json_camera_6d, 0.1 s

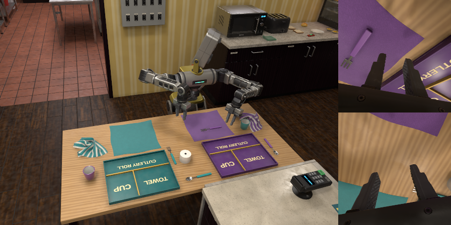R 76 25 1727, -4 81 58, 73 42 -53, 50. L 414 68 1815, -25 89 38, 69 45 -58, 29. Base. Camera 1178, 4 -81 -58
{"right": {"position": [0.076, 0.025, 1.727], "rotation": [0.677, -0.407, 0.612, 0.734, 0.420, -0.533], "gripper": 0.050}, "left": {"position": [0.414, 0.068, 1.815], "rotation": [0.682, -0.116, 0.722, 0.685, 0.445, -0.576], "gripper": 0.029}, "base": [0.000, 0.000, 0.000]}

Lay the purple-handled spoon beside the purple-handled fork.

{"right": {"position": [0.076, 0.025, 1.727], "rotation": [0.678, -0.407, 0.612, 0.734, 0.420, -0.533], "gripper": 0.050}, "left": {"position": [0.440, 0.068, 1.804], "rotation": [0.582, -0.156, 0.798, 0.780, 0.385, -0.493], "gripper": 0.029}, "base": [0.000, 0.000, 0.000]}
